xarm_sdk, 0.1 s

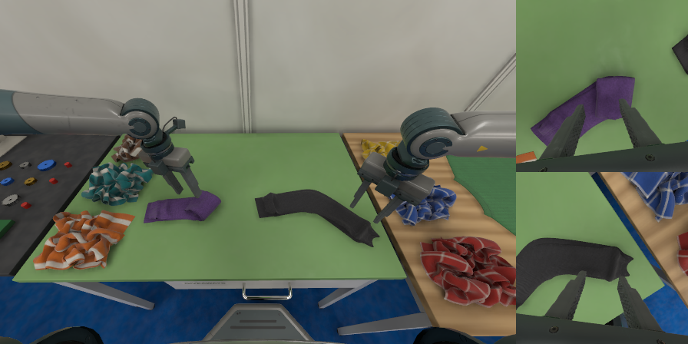R 406 -298 908, 0 0 -100, -70 -72 0, 56. L 490 221 881, -4 -14 -99, -30 -94 14, 60. Base. Head 0 48. Camera 133 0 1371, 67 0 -75, 0 -100 0
right.set_servo_cartesian([405.9, -297.9, 907.9, 180.0, 0.1, -44.3])
right.set_gripper_position(372)
left.set_servo_cartesian([489.6, 221.2, 881.4, 171.9, -0.4, -17.3])
left.set_gripper_position(398)
base.move(0.0, 0.0, 0.0)
head.move(0.1, 48.0)

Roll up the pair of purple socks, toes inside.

right.set_servo_cartesian([406.0, -298.3, 907.7, 180.0, 0.1, -44.3])
left.set_servo_cartesian([486.4, 213.6, 878.6, 174.6, -0.5, -18.3])
